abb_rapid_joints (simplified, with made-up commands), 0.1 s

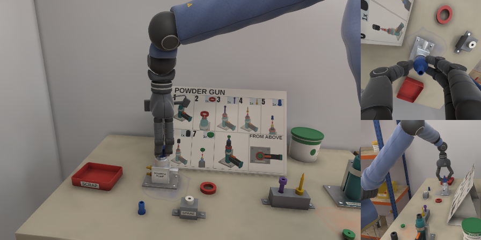R joints -12 136 10 115 -62 37 5, 611 -518 123, 0 0 -100, -62 78 0, 24, tips 0 -27 176, 15 19 178, -15 20 178. Torso joints 457. Base. Camera 261 76 468, 41 -84 -35, -90 -45 3
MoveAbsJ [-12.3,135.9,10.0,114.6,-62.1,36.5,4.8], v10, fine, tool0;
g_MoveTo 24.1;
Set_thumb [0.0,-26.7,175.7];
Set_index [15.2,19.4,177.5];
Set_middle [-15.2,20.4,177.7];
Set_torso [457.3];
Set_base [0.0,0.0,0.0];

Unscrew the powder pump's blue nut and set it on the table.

MoveAbsJ [-11.6,137.9,8.0,114.7,-59.3,37.3,-18.7], v80, fine, tool0;
g_MoveTo 9.1;
Set_thumb [0.0,-0.6,164.6];
Set_index [15.2,-1.3,168.6];
Set_middle [-15.2,-2.1,168.7];
